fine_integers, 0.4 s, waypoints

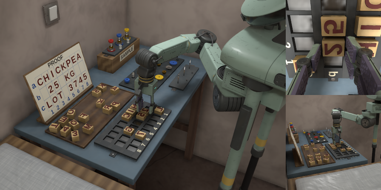R 539 130 44, 0 0 -100, 96 27 0, 40. Base. Camera -145 913 852, 54 -61 -58, -74 -68 2
53931,13046,4367,19018,24978,-49,4035,0,0,0

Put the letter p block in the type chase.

55988,14029,6995,19136,24877,-22,4035,30,7,1
